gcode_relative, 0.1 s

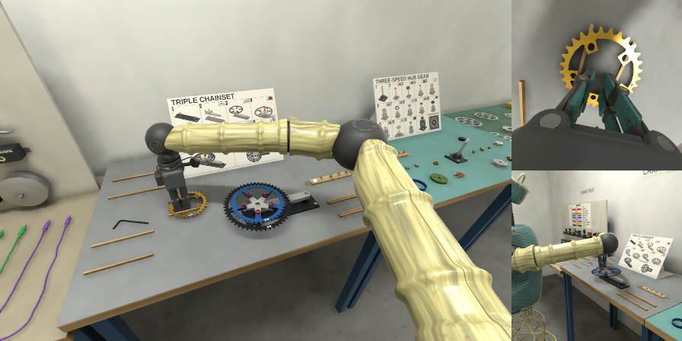R 647 277 874, 1 0 -100, -90 -43 -1, 18. Base. Camera 138 5 1384, 81 5 -59, 6 -100 0

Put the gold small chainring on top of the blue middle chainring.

G91 G1 X0.0 Y0.0 Z0.0 A0.0 B0.0 C0.0 S0.5
